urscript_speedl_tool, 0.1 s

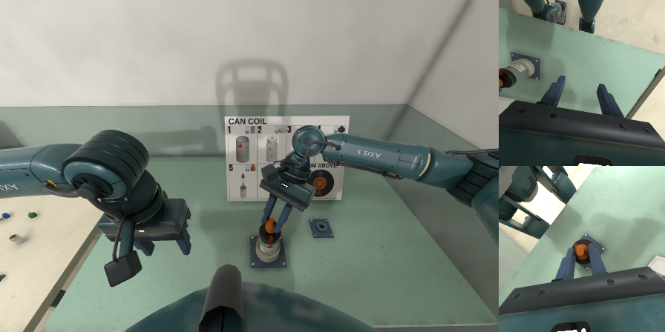R 54 390 233, -32 86 -39, -78 0 63, 25. L -154 342 152, 0 100 0, -100 0 -2, 60. Base. Camera 1344, 0 67 75, 100 0 0

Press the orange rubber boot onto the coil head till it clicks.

speedl(in_tool([-0.005, 0.000, 0.005, 0.00, 0.00, 0.00]), a=5) # right
rq_move(255) # right
speedl(in_tool([0.000, 0.000, 0.000, 0.00, 0.00, 0.00]), a=5) # left
rq_move(116) # left
set_base([0.000, 0.000, 0.00])
